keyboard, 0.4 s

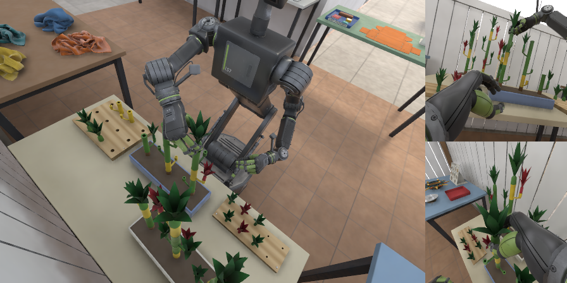R 20 484 360, 61 79 -9, -13 -1 -99, 16, tips 15 30 124, 24 59 125, 7 64 125, -10 43 56, -22 41 51. L 225 798 506, -94 35 4, 24 56 79, 28, tips 14 -25 125, 24 -68 125, 6 -69 125, -10 -41 66, -21 -40 59. Base. Camera 872, 10 79 61, 99 -13 0

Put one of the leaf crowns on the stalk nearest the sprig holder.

R> f7 x1 thumb 0 -10 3 index 1 4 1 middle 0 6 2
